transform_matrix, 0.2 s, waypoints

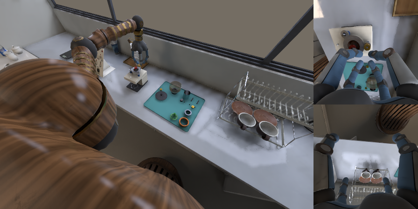R 365 -468 1303, 0 0 -100, 61 79 0, 195, tips 0 -110 179, 109 0 179, 0 109 179, -109 0 179. L 701 645 1107, -8 -1 -100, 70 71 -6, 28, tips 0 24 178, 25 0 179, 0 -23 179, -24 0 179. Base. Camera 94 42 1656, 47 33 -82, 57 -82 0
right matrix: -0.794 0.608 -0.002 0.365 0.608 0.794 -0.001 -0.468 0.002 -0.002 -1.000 1.303; gripper: 0.195; thumb: 0.000 -0.110 0.179; index: 0.109 0.000 0.179; middle: 0.000 0.109 0.179; ring: -0.109 0.000 0.179
left matrix: -0.705 0.704 -0.085 0.701 0.707 0.708 -0.007 0.645 0.055 -0.065 -0.996 1.107; gripper: 0.028; thumb: 0.000 0.024 0.178; index: 0.025 0.000 0.179; middle: 0.000 -0.023 0.179; ring: -0.024 0.000 0.179
base: 0.000 0.000 0.000

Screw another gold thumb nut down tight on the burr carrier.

right matrix: -0.799 0.601 -0.003 0.365 0.601 0.799 0.002 -0.468 0.004 0.000 -1.000 1.303
left matrix: -0.801 0.594 -0.082 0.700 0.596 0.803 -0.006 0.595 0.063 -0.054 -0.997 1.117; gripper: 0.024; thumb: 0.000 0.023 0.177; index: 0.022 0.000 0.177; middle: 0.000 -0.020 0.177; ring: -0.021 0.000 0.177
base: 0.000 0.000 0.001
